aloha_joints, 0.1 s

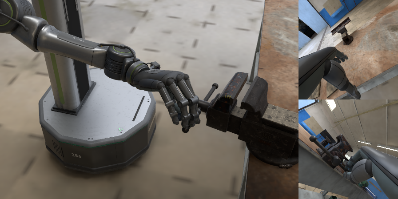R joints -9 35 90 -71 -29 95, 565 -663 900, 62 -52 -59, 61 -15 78, 4, tips 18 43 148, 25 63 149, 5 66 149, -15 64 145, -33 63 130. L joints 33 13 97 10 -91 10, 729 265 995, 0 0 -100, -100 0 0, 114, tips 18 13 147, 25 -124 148, 5 -124 149, -15 -125 145, -33 -123 122. Torso joints 852. Camera 645 -1293 1521, -21 72 -66, 96 27 -1
[0.572, 0.231, 1.692, 0.169, -1.595, 0.182, 1.00, 0.018, 0.013, 0.147, 0.025, -0.124, 0.148, 0.005, -0.124, 0.149, -0.015, -0.125, 0.145, -0.033, -0.123, 0.122, -0.164, 0.613, 1.577, -1.237, -0.510, 1.662, 0.03, 0.018, 0.043, 0.148, 0.025, 0.063, 0.149, 0.005, 0.066, 0.149, -0.015, 0.064, 0.145, -0.033, 0.063, 0.130, 0.852]

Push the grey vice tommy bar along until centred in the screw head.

[0.571, 0.231, 1.692, 0.170, -1.595, 0.182, 1.00, 0.018, 0.013, 0.147, 0.025, -0.124, 0.148, 0.005, -0.124, 0.149, -0.015, -0.125, 0.145, -0.033, -0.123, 0.122, -0.166, 0.615, 1.587, -1.223, -0.511, 1.652, 0.00, 0.020, 0.060, 0.142, 0.024, 0.055, 0.146, 0.005, 0.063, 0.147, -0.014, 0.061, 0.144, -0.033, 0.063, 0.130, 0.852]
